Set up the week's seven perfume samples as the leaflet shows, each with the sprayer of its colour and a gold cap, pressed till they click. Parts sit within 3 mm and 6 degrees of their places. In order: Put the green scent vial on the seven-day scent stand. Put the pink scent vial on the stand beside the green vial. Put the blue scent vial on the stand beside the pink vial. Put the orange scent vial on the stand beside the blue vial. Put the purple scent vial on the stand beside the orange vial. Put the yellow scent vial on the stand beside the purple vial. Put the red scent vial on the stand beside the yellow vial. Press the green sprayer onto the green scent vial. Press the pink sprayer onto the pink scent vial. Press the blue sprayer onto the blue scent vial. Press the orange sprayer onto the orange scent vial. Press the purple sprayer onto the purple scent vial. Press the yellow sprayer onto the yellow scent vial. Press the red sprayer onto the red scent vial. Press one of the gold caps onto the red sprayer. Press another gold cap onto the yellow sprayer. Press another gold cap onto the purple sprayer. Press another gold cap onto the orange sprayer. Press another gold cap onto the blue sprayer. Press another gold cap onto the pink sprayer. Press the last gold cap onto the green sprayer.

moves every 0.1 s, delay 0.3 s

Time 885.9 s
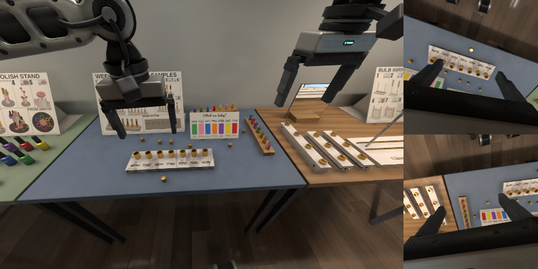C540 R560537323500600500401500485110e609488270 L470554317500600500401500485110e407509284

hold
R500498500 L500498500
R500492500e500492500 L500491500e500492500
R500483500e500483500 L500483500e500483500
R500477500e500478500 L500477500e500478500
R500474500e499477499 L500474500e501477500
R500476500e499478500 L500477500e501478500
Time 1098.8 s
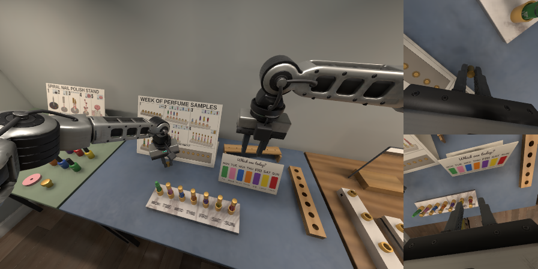C540 R539576320500600500597500476032e607523296 L464623346500600501407500464015e423537296

L497470461
L497474462
L497480464
L497490471
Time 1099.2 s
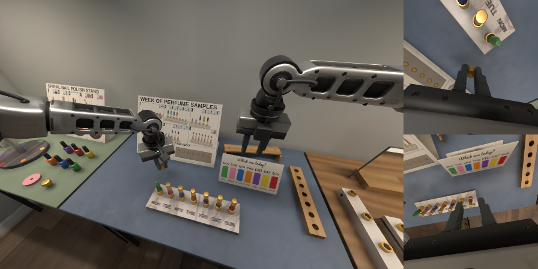C540 R539575320500600500597500476032e607523296 L463609331500600501407500464015e411523290

L497499480
L498504490
L500504497
L500503500
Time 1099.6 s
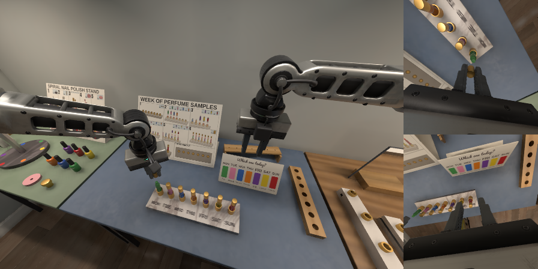C540 R539575320500600500597500476032e607523296 L462604318500600501407500464015e405518286

hold
hold
hold
L500506500
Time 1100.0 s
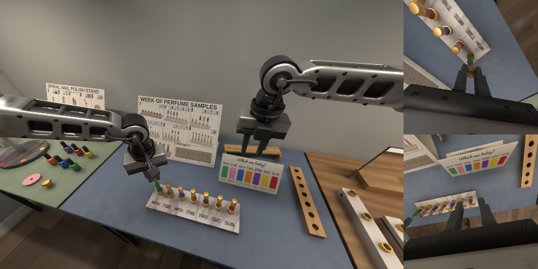C540 R539575320500600500597500476032e607523296 L461605317500600500407500464015e405519286

L501511500
L501513500
L500513500
L500513500
L500512500e504503503
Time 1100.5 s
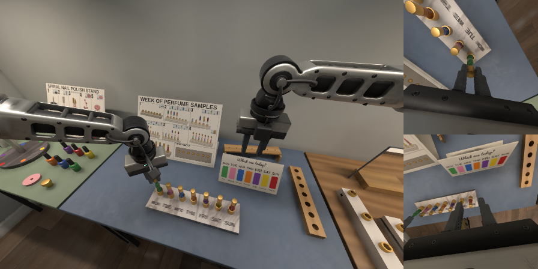C540 R539575320500600500597500476032e607523296 L462608317500600500407500464015e405521287

L500511500
L500508501
L499508499
L499506499
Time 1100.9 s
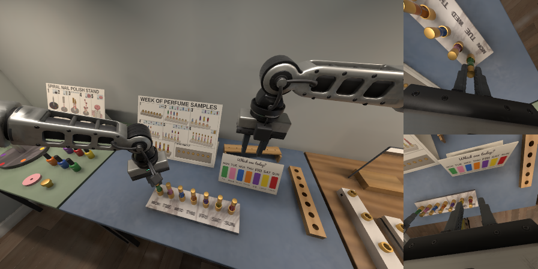C540 R539575320500600500597500476032e607522296 L462614317500600501407500464015e407523288

L499499499
L499493499
L500492500
hold
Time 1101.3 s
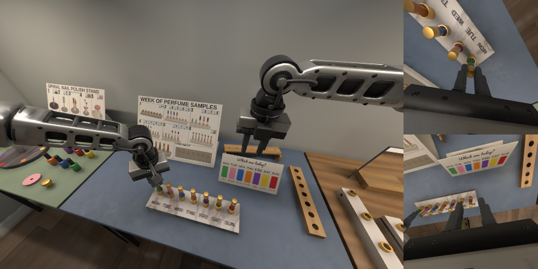C540 R539575320500600500597500476032e607523296 L462614318500600501407500464015e407523288

hold
hold
L500505500
L500508500
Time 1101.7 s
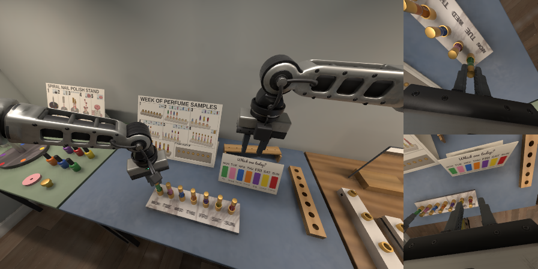C540 R539575320500600500597500476032e607522296 L461612317500600500407500464015e406522287

L500506500
hold
hold
L500501500499500500517
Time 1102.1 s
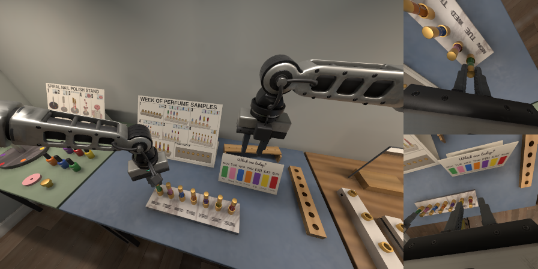C540 R539575320500600500597500476032e607522296 L461614317500600500407500464015e406523288

hold
hold
hold
L500495500
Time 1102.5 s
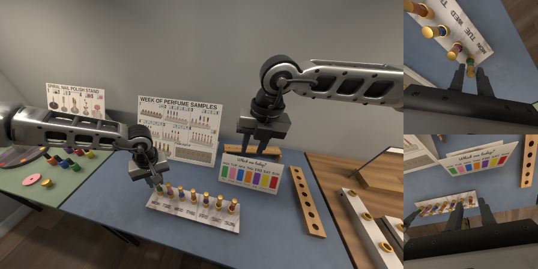C540 R539575320500600500597500476032e607522296 L461614317500600500407499464032e407523288

L500485500
L500473500
L500464500
L500457500
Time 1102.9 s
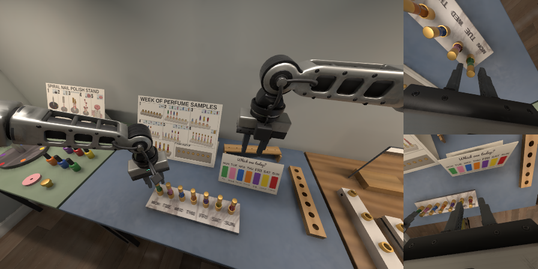C540 R539575320500600500597500476032e607522296 L462611317500600500407500464032e406522287

L500453500e495475489
L500456500500500500500e496476489
L500464499
L500477499
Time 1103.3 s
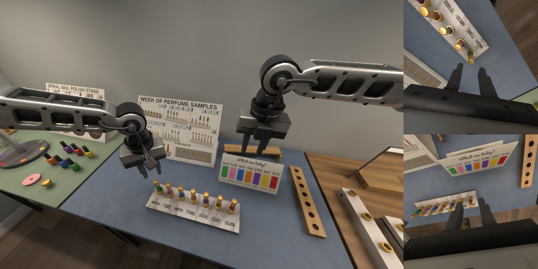C540 R539575320500600500597500476032e607522296 L462593317500600500407500464032e404512283

L500490500
hold
hold
hold
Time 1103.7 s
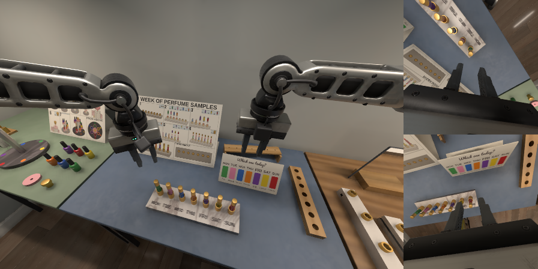C540 R539575320500600500597500476032e607523296 L461582317500600500407500464032e403507280

hold
hold
hold
hold
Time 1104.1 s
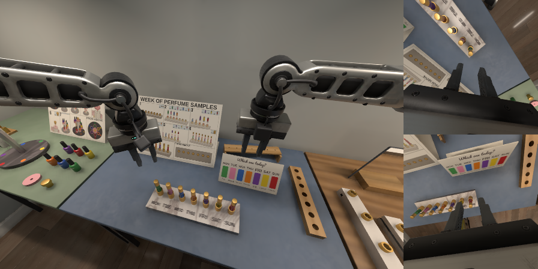C540 R539575320500600500597500476032e607523296 L461582317500600500407500464032e403508280

hold
hold
hold
hold
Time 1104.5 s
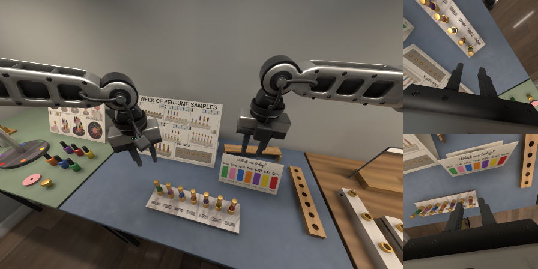C540 R539575320500600500597500476032e607523296 L461582317500600500407500464032e403508280

done
